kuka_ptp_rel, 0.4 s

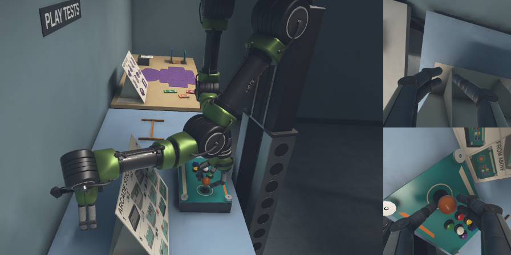R joints -77 -7 100 15 -85 118, 174 94 108, 29 -25 -92, 69 -61 38, 36, tips 0 -27 145, 12 26 147, -12 27 146. L joints 15 28 67 39 -107 78, 610 294 191, 0 0 -100, -8 -100 0, 18, tips 0 18 145, 12 -17 146, -12 -17 146. Torso joints 844. Base. Camera 577 943 820, -31 -83 -46, -95 31 8

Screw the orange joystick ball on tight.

R: PTP_REL {A1 0.36, A2 -2.93, A3 2.83, A4 -3.12, A5 -14.66, A6 -49.04}
R: GRIP(36.5)
L: GRIP(18.1)
